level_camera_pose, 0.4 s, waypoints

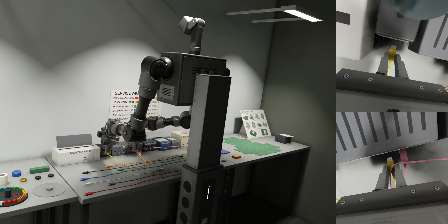R -168 628 1912, -15 97 19, 79 0 62, 16. L -340 626 1798, -15 97 19, 79 0 62, 16. Base. Camera 1436, 2 17 98, 99 -10 0
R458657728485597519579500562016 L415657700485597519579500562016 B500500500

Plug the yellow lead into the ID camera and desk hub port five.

R456657729485597518579500561000 L413657701485597519579500562000
